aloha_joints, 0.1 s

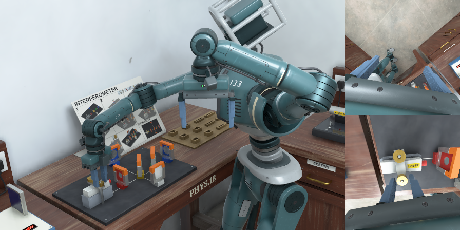R joints 76 14 -79 56 -105 88 95, 587 -103 958, 0 1 -100, -81 -59 0, 33. L joints 160 61 -127 94 -58 115 -89, 360 378 1329, 0 1 -100, 89 -46 0, 110. Torso joints 475. Base. Camera 794 1427 1824, -29 -88 -38, -94 33 -7
[2.796, 1.061, -2.221, 1.633, -1.016, 2.005, -1.549, 1.00, 1.328, 0.247, -1.385, 0.976, -1.831, 1.537, 1.657, 0.30, 0.475, 0.000, 0.000, 0.000]

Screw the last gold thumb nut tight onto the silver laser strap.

[2.796, 1.061, -2.221, 1.633, -1.016, 2.005, -1.549, 1.00, 1.341, 0.247, -1.415, 0.972, -1.805, 1.524, 1.161, 0.30, 0.475, 0.000, 0.000, 0.000]
